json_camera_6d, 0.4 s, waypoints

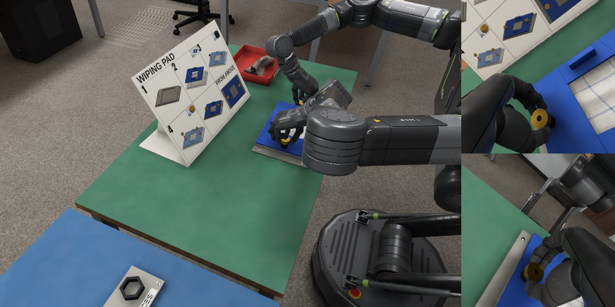R 250 -175 1117, 0 70 72, 92 28 -27, 21, tips 15 28 124, 24 65 125, 6 64 125, -10 40 62, -21 39 56. L 167 -43 987, 0 71 71, 92 27 -27, 21, tips 15 -29 124, 24 -65 125, 6 -64 125, -10 -40 62, -21 -39 56. Base. Camera 720, 0 -71 -71
{"right": {"position": [0.250, -0.175, 1.117], "rotation": [0.383, -0.660, 0.646, 0.924, 0.276, -0.266], "gripper": 0.021, "thumb": [0.015, 0.028, 0.124], "index": [0.024, 0.065, 0.125], "middle": [0.006, 0.064, 0.125], "ring": [-0.010, 0.040, 0.062], "little": [-0.021, 0.039, 0.056]}, "left": {"position": [0.167, -0.043, 0.987], "rotation": [0.384, -0.652, 0.654, 0.924, 0.273, -0.269], "gripper": 0.021, "thumb": [0.015, -0.029, 0.124], "index": [0.024, -0.065, 0.125], "middle": [0.006, -0.064, 0.125], "ring": [-0.010, -0.040, 0.062], "little": [-0.021, -0.039, 0.056]}, "base": [0.000, 0.000, 0.000]}

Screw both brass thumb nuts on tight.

{"right": {"position": [0.251, -0.175, 1.116], "rotation": [0.902, -0.304, 0.305, 0.431, 0.639, -0.637], "gripper": 0.006, "thumb": [0.017, 0.044, 0.120], "index": [0.022, 0.056, 0.123], "middle": [0.006, 0.055, 0.122], "ring": [-0.010, 0.040, 0.059], "little": [-0.021, 0.039, 0.054]}, "left": {"position": [0.168, -0.043, 0.986], "rotation": [0.905, -0.297, 0.303, 0.424, 0.644, -0.637], "gripper": 0.007, "thumb": [0.016, -0.044, 0.119], "index": [0.023, -0.057, 0.123], "middle": [0.006, -0.057, 0.122], "ring": [-0.010, -0.040, 0.058], "little": [-0.021, -0.039, 0.053]}, "base": [0.000, 0.000, 0.000]}
